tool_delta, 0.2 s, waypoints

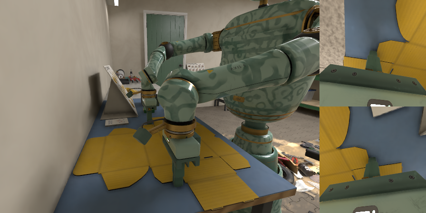R -50 266 687, 0 100 1, -24 -1 97, 0. L 40 265 310, 0 100 0, -23 0 97, 0. Base. Camera 278, 0 27 96, 100 1 0

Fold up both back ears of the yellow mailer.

R500497502501500500501 L500502493496500500500
